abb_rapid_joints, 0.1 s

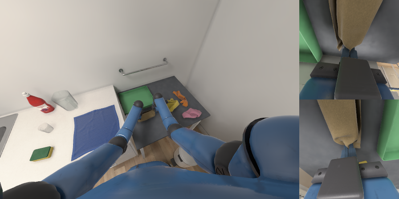R joints -6 27 60 0 -87 -98, 589 -166 795, 0 0 -100, 97 24 0, 4. L joints -26 27 58 -10 -94 -51, 530 42 796, -5 21 -98, -97 -24 0, 6. Torso joints 717. Base. Head -10 52. Camera 104 -13 1636, 61 -11 -79, -17 -98 0
T_ROB_R: MoveAbsJ [-5.6,27.0,59.6,-0.2,-86.8,-98.0], vmax, fine, tool0;
T_ROB_R: g_MoveTo 4.5;
T_ROB_L: MoveAbsJ [-25.5,27.2,58.4,-9.8,-93.9,-50.8], vmax, fine, tool0;
T_ROB_L: g_MoveTo 6.4;
Set_torso [716.6];
Set_base [0.0,0.0,0.0];
Set_head [-10.1,52.1];

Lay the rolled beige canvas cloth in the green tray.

T_ROB_R: MoveAbsJ [-5.6,26.9,59.9,-0.2,-87.1,-98.0], vmax, fine, tool0;
T_ROB_R: g_MoveTo 5.1;
T_ROB_L: MoveAbsJ [-25.6,27.3,58.5,-9.8,-94.1,-50.8], vmax, fine, tool0;
T_ROB_L: g_MoveTo 5.8;
Set_base [-0.2,0.0,0.0];
